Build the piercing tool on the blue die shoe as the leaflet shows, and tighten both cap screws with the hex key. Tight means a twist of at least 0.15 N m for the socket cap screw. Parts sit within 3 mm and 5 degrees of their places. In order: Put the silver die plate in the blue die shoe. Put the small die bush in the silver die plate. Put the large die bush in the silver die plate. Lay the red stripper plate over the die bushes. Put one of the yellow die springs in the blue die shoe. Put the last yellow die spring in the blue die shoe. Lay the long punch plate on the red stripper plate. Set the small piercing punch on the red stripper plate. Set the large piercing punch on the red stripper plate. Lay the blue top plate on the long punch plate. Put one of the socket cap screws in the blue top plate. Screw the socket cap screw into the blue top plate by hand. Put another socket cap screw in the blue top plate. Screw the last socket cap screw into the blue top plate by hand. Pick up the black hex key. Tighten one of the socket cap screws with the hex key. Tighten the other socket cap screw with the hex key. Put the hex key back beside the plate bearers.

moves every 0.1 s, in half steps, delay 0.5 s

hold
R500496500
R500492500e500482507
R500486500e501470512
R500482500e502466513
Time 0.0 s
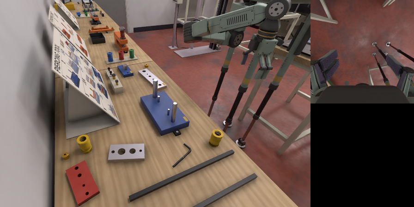C539 R607583412500600500486500599120e549561469

R500482500e502470510
R500484500e502472510
R500488500e503478508
hold
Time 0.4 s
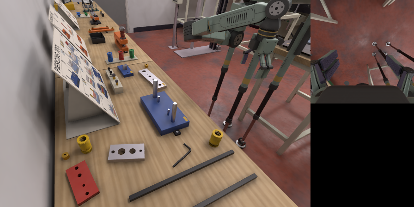C539 R607581412500600500486500599120e549558470

hold
hold
hold
B501502501
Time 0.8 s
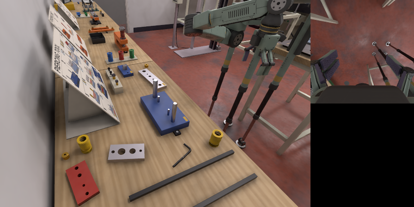C539 R607578412500600500486500599120e549552472

B503506502
B506510504
B508514505
B510518506
B512521508
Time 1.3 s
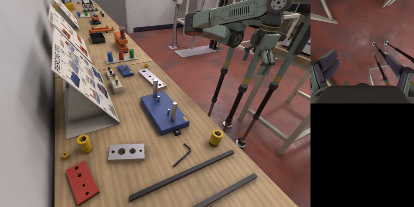C539 R607578412500600500486500599120e549552472

B514525509
B517529511
B518532511
B520535513
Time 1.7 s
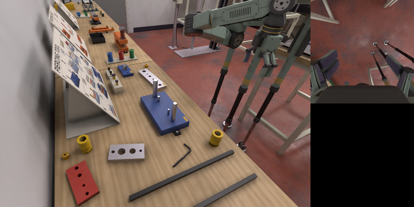C539 R606578405500600500485500599120e548552465

B521537514
B523540515
B524542515
B524544516
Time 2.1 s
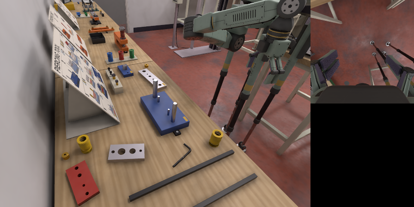C539 R605578391500600500482500598120e545552449

B524544516
B525545517
B526546517
B527548517
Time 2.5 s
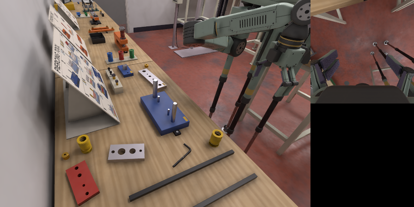C539 R604578371500600500478500598120e541552426

B527548517
B526547517
B525545517
B525545517
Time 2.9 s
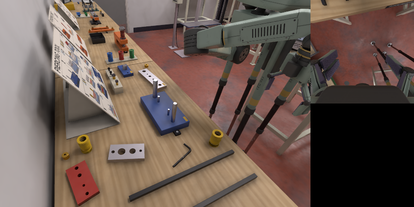C539 R604578347500600500473500596120e539552399

B525544516
B524542515
B523540515
B521538514
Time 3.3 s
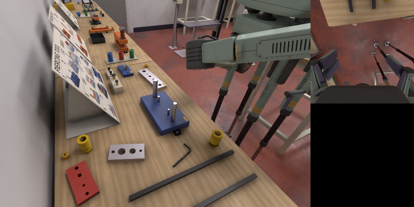C539 R605578323500600501468500595120e538552372

B520536513
B518533512
B517530511
B514525509
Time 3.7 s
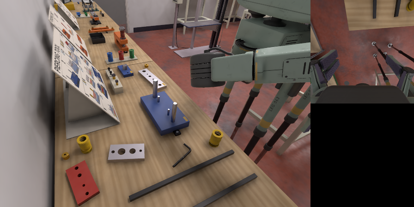C539 R607578301500600501464499593120e537552347

B513522508
B511519507
B509515506
B506511504
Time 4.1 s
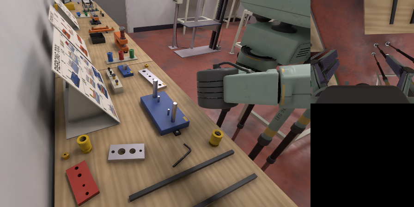C539 R609578283500600501461499592120e538552327

B504507503
hold
hold
hold
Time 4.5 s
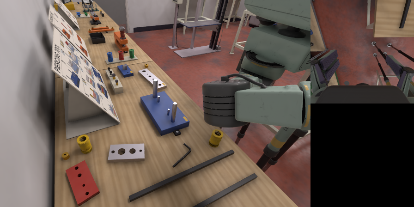C539 R611578273500600501459499591120e539552315

hold
hold
hold
Re498476514
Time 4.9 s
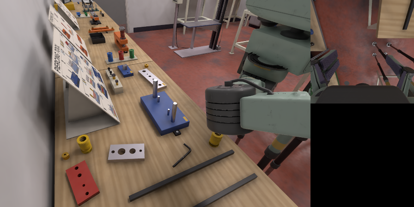C539 R611578271500600501459499591120e539552313

Re495452528
Re497438537
Re500434539
Re504436541
Re507446534
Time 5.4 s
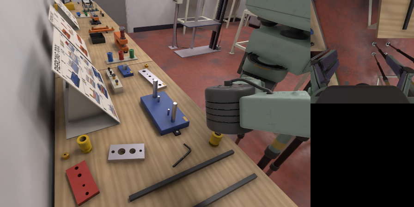C539 R611578271500600501458500591120e539550314

hold
hold
hold
hold
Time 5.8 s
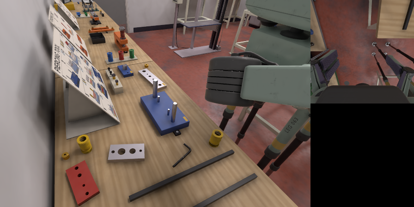C539 R611578271500600500458499591120e539537321

R498500501500500500460
R488502504494500499460e483512507
R475502510487502499460e463530514
R452504519474504498460e437552532
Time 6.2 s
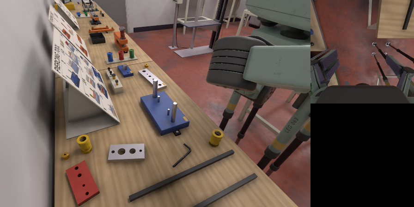C539 R611578271500600500458500591120e540534324

R432504526466506500465e421554561
R410504532460508502500e412546594
R402504538462508505500e418538612
R397506541471508508500e432532619
R397508541483508510500e451520618
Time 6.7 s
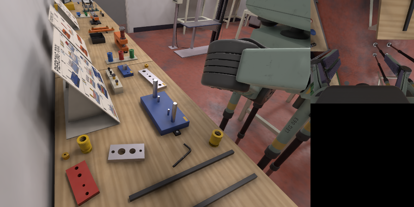C539 R608578273500600494459505591107e533539327

R397506541494510509500
R397506541501510509500
R397508541504510509500
R395508542505512511500
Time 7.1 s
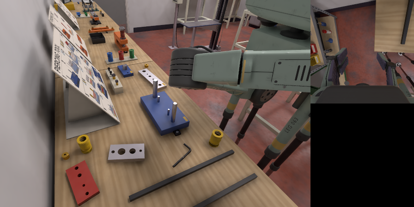C539 R589579280498594467464530588076e516548349

R396506544505512511500e499498599
R396506544507510510500e505492601
R398506543507510510500e507500590
R395506542507510510500e510506584
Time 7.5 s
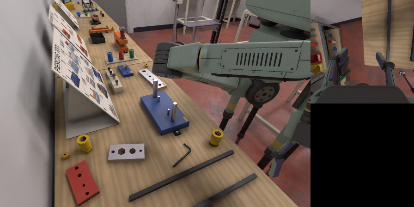C539 R568581288490592463468532589076e509554370

R395506542504510509500
R398506543504512509500e520500577
R398506543506512508500e526486575
R395506542506510508500e525492563
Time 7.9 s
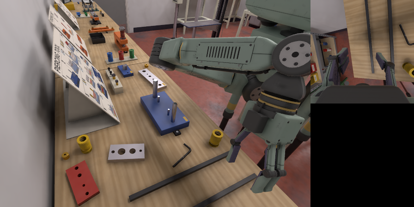C539 R547582298481592467472527592076e509555390

R398506543506510505500e515510546
R398506543510510500500
R407506539513508494500
R419506535514508488500
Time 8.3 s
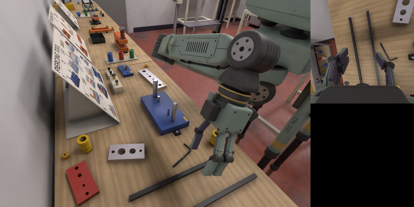C539 R525584307473592472478522595076e513555406

R444504525511506488500e504484499
R466502514510504490500e510466500
R485500506507502495500e509470499
hold
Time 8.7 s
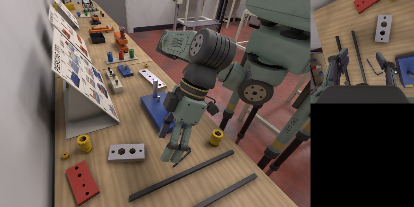C539 R504585316470593479484517597076e516558414

hold
hold
R500492500
R500484500
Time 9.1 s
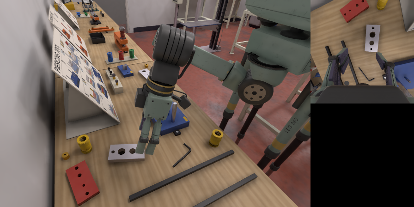C539 R493586320478597488489510599076e517553414

R498478501500500497500
R492480503502500496500
R481500508504502492500
R474528511506502488500
